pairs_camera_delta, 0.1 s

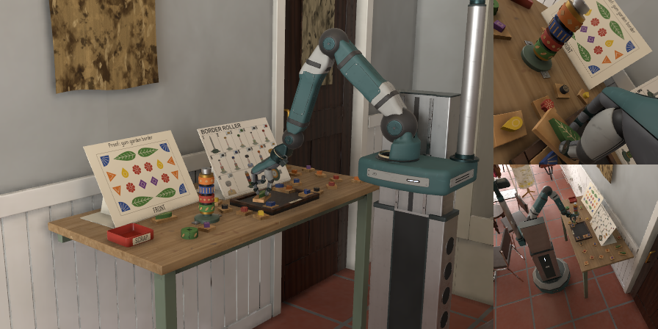R 56 98 2223, 3 94 33, -94 -9 34, 9, tips 15 29 125, 15 62 126, 6 44 65. Base. Camera 674, 0 -97 -23

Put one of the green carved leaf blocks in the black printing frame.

position x=+44 y=-11 z=+47 rotation rx=+0.0 ry=+7.4 rz=+1.4 grip=-9 thumb thumb_x=+0 thumb_y=+8 thumb_z=-2 index index_x=+1 index_y=-9 index_z=-2 middle middle_x=+0 middle_y=+0 middle_z=+0 | base forward=+0 left=+0 turn_left=+0.0
